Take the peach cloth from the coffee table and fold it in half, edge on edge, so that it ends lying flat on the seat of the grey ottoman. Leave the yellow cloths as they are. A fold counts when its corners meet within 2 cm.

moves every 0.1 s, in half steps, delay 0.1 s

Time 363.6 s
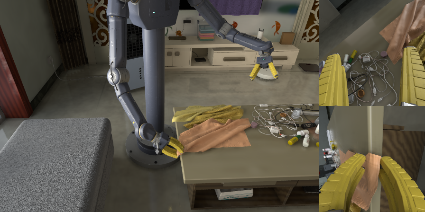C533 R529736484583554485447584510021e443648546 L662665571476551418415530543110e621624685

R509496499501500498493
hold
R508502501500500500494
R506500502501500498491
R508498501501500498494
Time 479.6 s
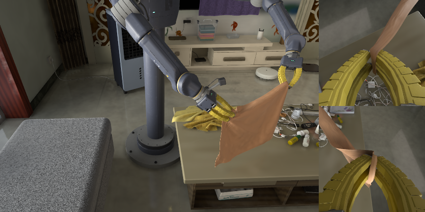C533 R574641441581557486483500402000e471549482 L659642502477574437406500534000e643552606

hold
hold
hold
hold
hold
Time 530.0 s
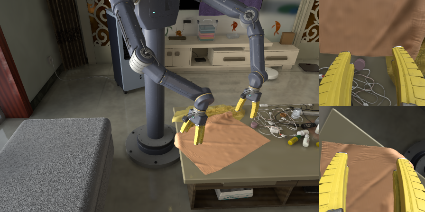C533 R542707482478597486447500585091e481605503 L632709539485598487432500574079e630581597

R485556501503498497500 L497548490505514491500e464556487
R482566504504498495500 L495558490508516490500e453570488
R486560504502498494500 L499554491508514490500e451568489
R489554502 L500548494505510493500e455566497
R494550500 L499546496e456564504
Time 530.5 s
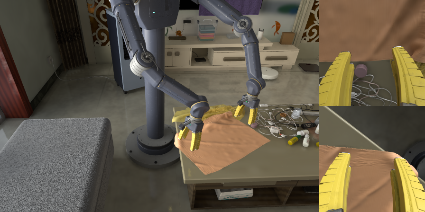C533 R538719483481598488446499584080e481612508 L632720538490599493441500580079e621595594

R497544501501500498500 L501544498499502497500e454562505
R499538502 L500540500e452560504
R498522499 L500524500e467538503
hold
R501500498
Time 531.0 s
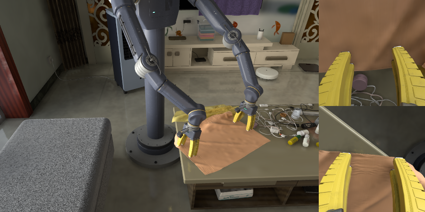C533 R537730483482598489446499584080e486618515 L632731537491599494443500582079e609610595

hold
hold
R503512499 L501512496
R505522498 L501522498
L495518502e434544489
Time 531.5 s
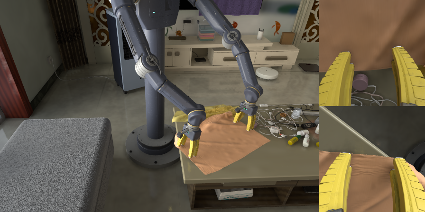C533 R537731482482598489445500584080e487618516 L633731537491599493443501582079e607612594

R497508501
R497508501
Le491508501
L499510504500500500500e483512500
hold
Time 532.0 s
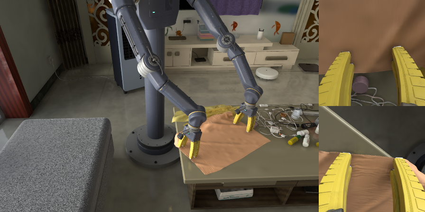C533 R538732482483598489445500584080e489619517 L632732537491599494442500582078e601616593

L497510503
hold
hold
R497508501499500502490 L497510503499500502490
R497508501499500502490 L497510503499500502490e502502505
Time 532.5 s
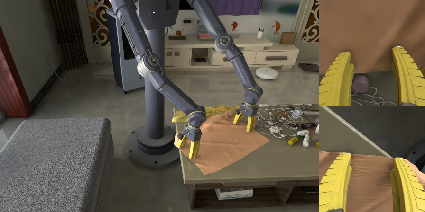C533 R538732482483598489445500584080e489619517 L632732537492599494442500582078e598618592

R497508501500500500490 L497510503500500500490e506500506
Le509500505
R497508503499500502490
R497508503499500502490 L494510504497500501490
R497510503500500500490 L494510504497500501490e498506506
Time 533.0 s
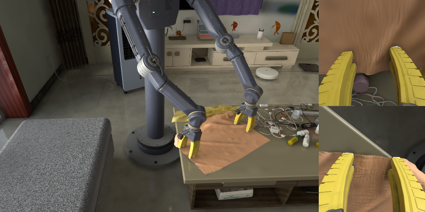C533 R538732482483598489445500584071e489619517 L633732537492600494442500582070e599617592

R497510501500500500490 L494510504499500502490e490510503
R497510501499500502490 L496510505499500502490
R495510502499500502490 L496510505499500502490
R495510502499500502490 L494510504499500502490
R495510502500500500490 L494510504500500500490
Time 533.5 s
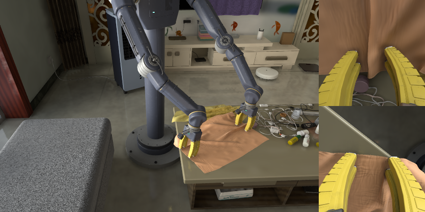C533 R538732482483598489445500584062e489619517 L633732537492599494442500582051e598617592

L496510505500500500490
R495510502499500502490 L496508505499502502490e508500507
R497508503499500502490 L494508504499502502490e509500505
R497508503499500502490 L497508503499500502490
R497508501499500502490 L495508502499500502490
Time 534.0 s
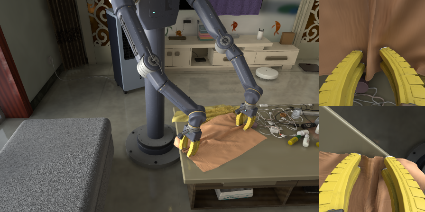C533 R538732482483598488445500583044e488619517 L633733537492599494443500582028e599617593

R497508501500500500490 L497506503499500502490e503502503
R497508501500502500490 L497506503500500500490e507498505
R497506501499502502490 L497506503500500500491
R497506503499500502490 L497504503500500500494
R497506503500500500490 L497504501499500502495
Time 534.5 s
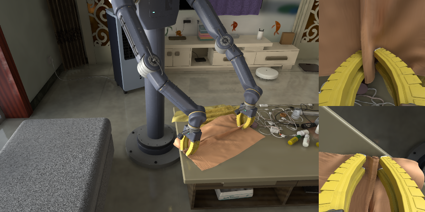C533 R538732482483598488445500584021e489619518 L632733537492599494442500582009e598618593

R497506501500500500490
R497504501500500500493 L499502502500500500500
R497504501500500500495
hold
hold
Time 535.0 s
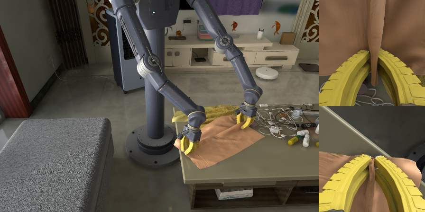C533 R538733482483598488445501584003e488619517 L632733537492599494442500582002e598618593

hold
hold
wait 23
R497492503 L500492500
R495480507 L496482505
R496474505 L497474509
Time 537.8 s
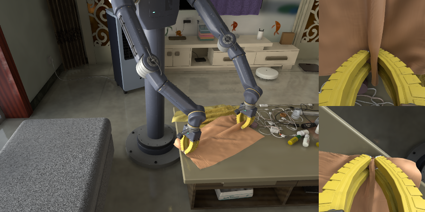C533 R538731483483598488445501584003e487619517 L632732537492599494442500582002e602615593

R495468507 L492468510
R493460508 L494458511e567444520
R491452514 L490448516e568442529
R487446519e463466461 L486444521499502502500e566444536
R484444522501502503500 L485442524499502504500e561446539
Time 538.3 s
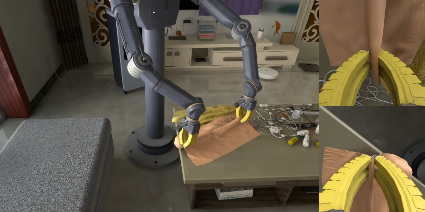C533 R536721486483598488445501583003e478614508 L630721540492599494442501582002e622599599

R482442526 L484442526499502504500e553446536
R482442526502502501500 L482442527499502504500e548452538
R481442525 L481442529501504504500e543456539
R483440524 L484440528501504504500
R486438522502502501500 L485438524499502504500
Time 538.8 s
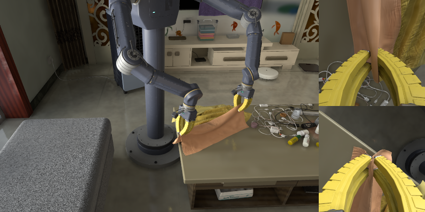C533 R531705492483598488446501584003e467605498 L625705548490599492445501583002e637585610

R487434519 L486434521499502504500
R488430515501502503500 L491430518501504504500
R492428510 L493426514501504504500
R494426511501502503500 L492426512499504504500
R495438509502502501495 L492438510499504504500e520464528
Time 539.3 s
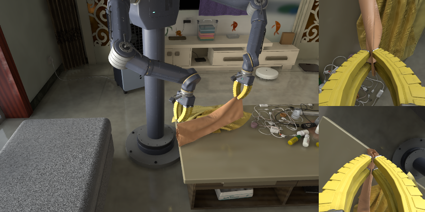C533 R528686497483598488447501585003e460594491 L622686553487599491447501585002e646569618

R499466504502502501500 L498468506e510486519
L499492502
hold
hold
R500500500
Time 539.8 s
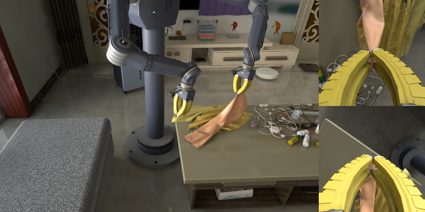C533 R527679497482598489448500585000e459589489 L621680554485598490448501586002e648564622

hold
hold
hold
hold
hold
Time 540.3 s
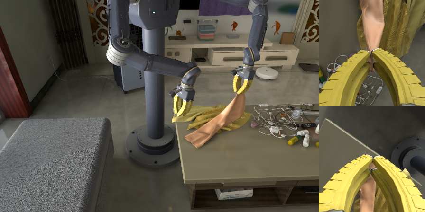C533 R527679497482598489448500585000e459589489 L621680554485598490448501586002e648565622

hold
hold
hold
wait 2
R497500497505500493540 L493474491501500496500
R494502494508500488540 L485450482504500495500
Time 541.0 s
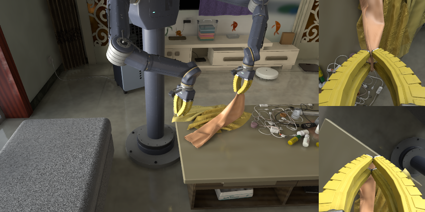C533 R527679498483598490448500585000e459589489 L621679554485599491448500586002e648565622

R492502493510500484540 L483438477504500495500
R496500494508500484540 L484442479505500493500
R494500494508500484540 L484442479505500493500
R492502493510500484540 L483440477504500495500
R494502494510500484540 L483440477504500495500
